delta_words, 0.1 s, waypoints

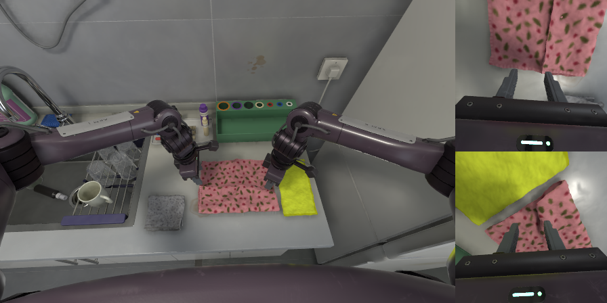R 145 656 328, -7 100 0, -45 -3 -89, 42. L -99 663 351, 17 98 1, 6 0 -100, 45. Base. Camera 722, 0 83 56, 100 0 0

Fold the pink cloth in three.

R right 2 near 7 tipnear 1 cw 7 L right 0 tipaway 0 B500500500
